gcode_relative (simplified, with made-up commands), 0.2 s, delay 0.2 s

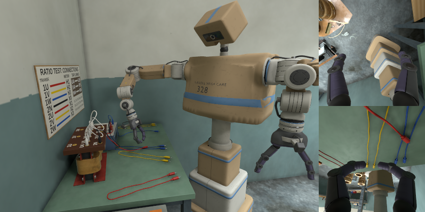R 289 -334 94, -14 36 -92, -87 -49 -6, 25, tips 0 -21 130, 0 21 130. L 251 331 183, 0 0 -100, 47 -88 0, 126, tips 0 75 146, 0 -74 147. Base. Camera 880 400 531, -69 -69 -23, -70 71 -3

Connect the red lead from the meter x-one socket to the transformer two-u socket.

T1 G91 G1 X-12.1 Y-14.7 Z-7.8 A-0.7 B0.6 C10.9 S25.2
